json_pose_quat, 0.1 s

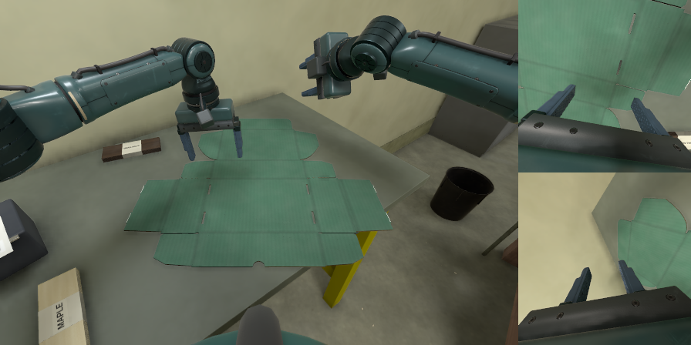R 679 -108 206, 77 33 -55, -54 -11 -83, 50. L 573 102 77, -1 -8 -100, 0 100 -8, 101. Base. Head 0 42. Camera 113 0 428, 74 0 -67, 0 -100 0
{"right": {"position": [0.679, -0.108, 0.206], "rotation": [0.412, -0.707, 0.523, -0.239], "gripper": 0.050}, "left": {"position": [0.573, 0.102, 0.077], "rotation": [0.004, 0.001, -0.999, 0.039], "gripper": 0.101}, "base": [0.000, 0.000, 0.000], "head": [0.001, 0.731]}

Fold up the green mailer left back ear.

{"right": {"position": [0.643, -0.073, 0.147], "rotation": [0.310, -0.722, 0.604, -0.134]}, "left": {"position": [0.581, 0.119, 0.071], "rotation": [0.003, 0.001, -0.999, 0.039]}}
